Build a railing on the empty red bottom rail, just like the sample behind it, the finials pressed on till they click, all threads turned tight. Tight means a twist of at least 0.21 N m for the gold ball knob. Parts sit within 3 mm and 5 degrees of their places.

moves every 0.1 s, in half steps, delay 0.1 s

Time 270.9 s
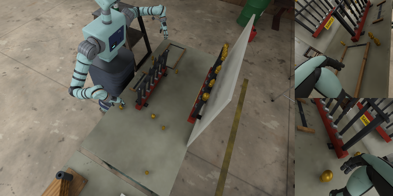C557 R459732387500600500600500503048t512509604i520569605m505570605e381727411 L546717568499600500455500589081t513510603i520412605m505411605e482698628

B503512500
hold
hold
hold
hold
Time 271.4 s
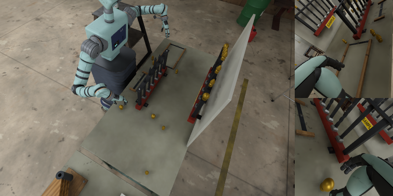C557 R459733388500600501600500503048t512509604i520569605m505570605e383727413 L546716569500600500455500589081t513510603i520412605m505411605e484698631

hold
hold
R498496501
hold
hold
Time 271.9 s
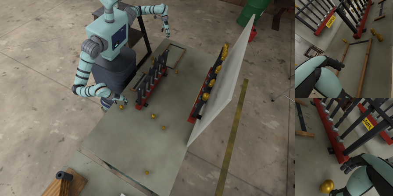C557 R460733388500600500600500503048t512509604i520569605m505570605e383727413 L547717569500600500455500589081t513510603i520412605m505411605e484698631

hold
R498500501
R497504499
R497510499
R497514499
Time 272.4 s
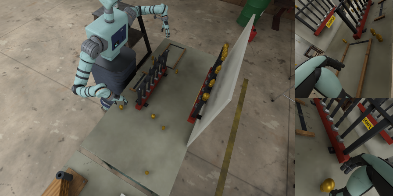C557 R460734388500600500600500503048t512509604i520569605m505570605e383728414 L547717569500600500455500589081t513510603i520412605m505411605e484698631

R497512499
R497506499
hold
R500500500
hold
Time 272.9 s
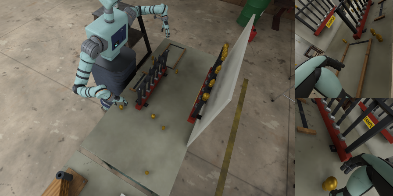C557 R460736388500600500600500503048t512509604i520569605m505570605e383729416 L547717569500600500455500589081t513510603i520412605m505411605e484698631

hold
R497496499
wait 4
R498510501
R496522500498502501500
R496528500e509522529
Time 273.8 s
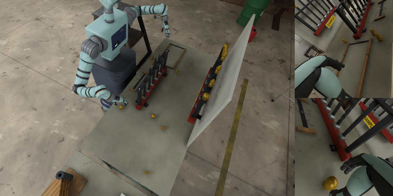C557 R460737388500600500600500503048t512509604i520569605m505570605e383730417 L547717569500600500455500589081t513510603i520412605m505411605e484698631

R498530501
R500522500
R500512500
hold
R498500501
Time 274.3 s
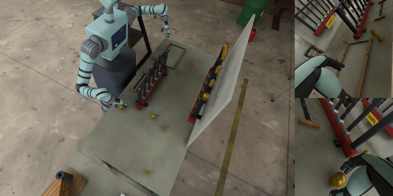C557 R459744388500600500600500502048t512509604i520569605m505570605e385734422 L547717569500600500455500589081t513510603i520412605m505411605e484698631

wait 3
Rt500502500i500498500m500498500
Rt500505500i500495500m500495500
Rm500495500
Rt500505500i500495500m500495500
R499498498499500498500t500504500i500495500m500495500
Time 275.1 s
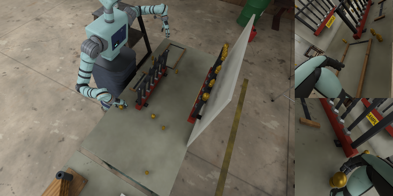C557 R459745388499600500600501502041t513513604i520565605m505566605e385734423 L547717569500600500455500589081t513510603i520412605m505411605e484698631

Rt500504500i500495500m500495500
Rt500504500i500495500m500495500
R498496501t500504500i500495500m500495500
Rt500504500i500499500m500495500
Rt500499500m500495500
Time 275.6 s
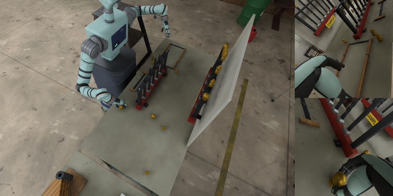C557 R459745388500600499600500502029t513518604i520559606m505559605e385735423 L547717569500600500455500589081t513510603i520412605m505411605e484698631

Rt500503499i500497499m500499499
Rt501510498i500494499m500497498
Rt501512498i500493499m500497498
Ri499494499m500496499
Rt501511498i499493499m500495499
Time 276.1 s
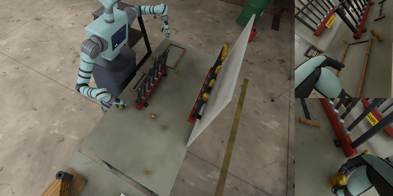C557 R459745388500600499600500502026t513519604i520558606m505557605e385735423 L547717569500600500455500589081t513510603i520412605m505411605e484698631

Ri499493498
Rt501512497m500495498
hold
Rt501513497m500495498
R498492501
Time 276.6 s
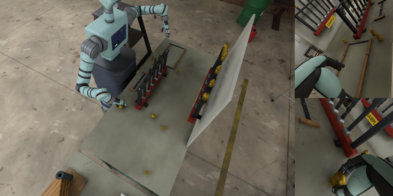C557 R459745388500600499600500502026t513519604i520557605m505557605e385735423 L547717569500600500455500589081t513510603i520412605m505411605e484698631

R498482501
R501466497i499493498
R503448494500502500500t502514497
R508430489500508500500t502515496i498492498m500494498e502464444
R514416483500512500500e507454433
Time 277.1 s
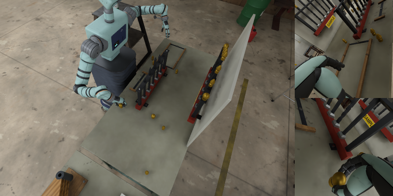C557 R460736387500600499600500501025t513519604i521557605m505556605e383731417 L547717569500600500455500589081t513510603i520412605m505411605e484698631

R521410480502514499500e510440426
R525406479502516499500e512432425
R529406486500516500500e518426429
R536408494500516500500e524422432
R543410504499518498500e530416438
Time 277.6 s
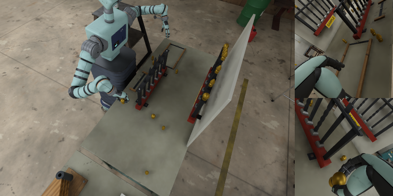C557 R467712382499600500599501486025t513519604i520557605m506556605e387713397 L547717569500600500455500589081t513510603i520412605m505411605e484698631

R549412510499520498500e533408443
R551414513499520498500e539404451
R552418517501520497500e544402460
R557428526501520497500e551406468
R558440532499522498500e560416476
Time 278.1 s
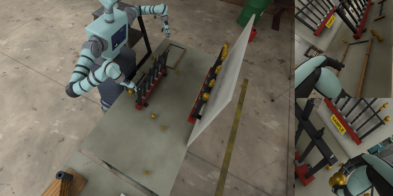C557 R482689386499600499595501468025t513519604i520557605m506556605e397687382 L547717569500600500455500589081t513510603i520412605m505411605e484698631

R552460533499522498500
R544482531501518497500
R528498521501510497500
R513506511501504497500
R503506505
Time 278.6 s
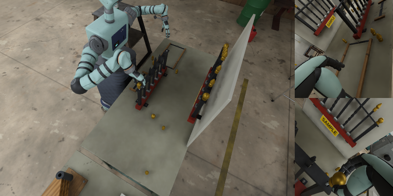C557 R494684393499600499588500453025t513519604i520557605m506556605e411672378 L547717569500600500455500589081t513510603i520412605m505411605e483698631

hold
hold
hold
hold
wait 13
R496500497502500504500
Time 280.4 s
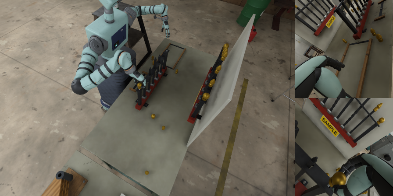C557 R494684393500600499588500453025t513519604i520557605m506556605e411673378 L547717569500600500455500589081t513510603i520412605m505411605e483698631

R496504497505500504500t500515496i500492498
R496508497504500503500
R495510498
R496508500501500502500
R498506501
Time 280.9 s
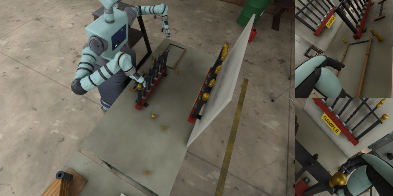C557 R493687392497600502588503453025t512520604i521557605m506557605e411674378 L547717569500600500455500589081t513510603i520412605m505411605e483698631

hold
Rt503514497i498492498
hold
hold
hold
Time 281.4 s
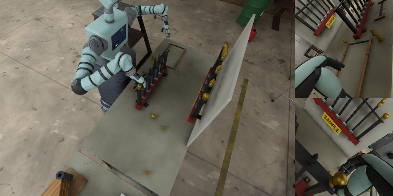C557 R494687392497600502588504453025t512520604i521557605m506557605e411674378 L547717569500600500455500589081t513510603i520412605m505411605e484698631

hold
hold
hold
hold
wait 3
R496494500
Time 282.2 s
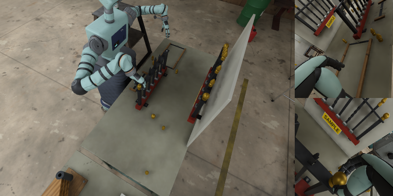C557 R494688392497600502588504453025t513519604i520557605m506557605e411674378 L547717569500600500455500589081t513510603i520412605m505411605e483698631

R496488500
R498484501
R498486501
R498490501t503515496m499494498
hold
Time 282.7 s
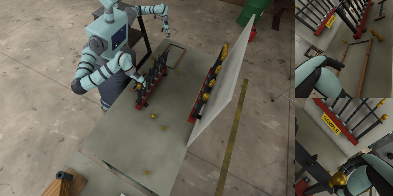C557 R493686392497600502588504453025t513519604i520557605m506557605e411672378 L547717569500600500455500589081t513510603i520412605m505411605e483698631

hold
hold
hold
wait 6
Rt501514497
hold
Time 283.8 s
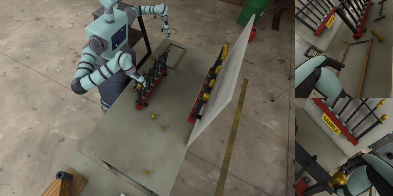C557 R494685392497600502588504453025t514520604i520557605m505556605e411672378 L547717569500600500455500589081t513510603i520412605m505411605e483698631

hold
hold
hold
R496498502495500496500
R496498505490500490500e494516501
R494498506487500489500
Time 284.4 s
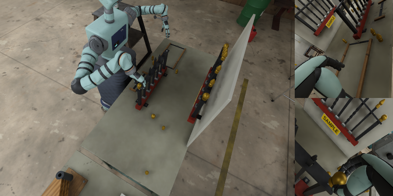C557 R494685392498600501588502453025t513519604i520557605m505556605e411673378 L547717569500600500455500589081t513510603i520412605m505411605e483698631

R494498506488500491500
hold
Rt500515496
hold
hold
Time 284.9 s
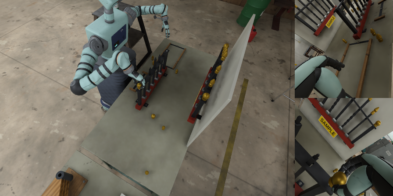C557 R493686393505600493588493453025t513519604i520557605m505556605e409675379 L547717569500600500455500589081t513510603i520412605m505411605e483698631

hold
hold
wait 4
R497496499499500498500
hold
R496496502
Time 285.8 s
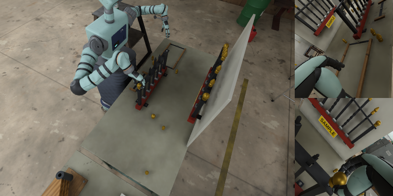C557 R493686393505600493588492453025t512520604i520557605m505556605e409675379 L547717569500600500455500589081t513510603i520412605m505411605e483698631

hold
hold
hold
R499502498504500503500
R499506498505500504500
R500508500
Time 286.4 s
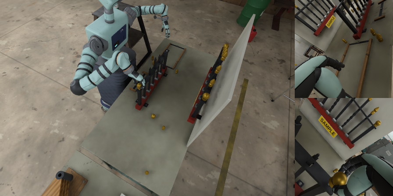C557 R493686393504600495588494453025t512520604i520557605m505556605e409675379 L547717569500600500455500589081t513510603i520412605m505411605e483698631

R498506501
R497502499
hold
hold
Rt502514497i498491498
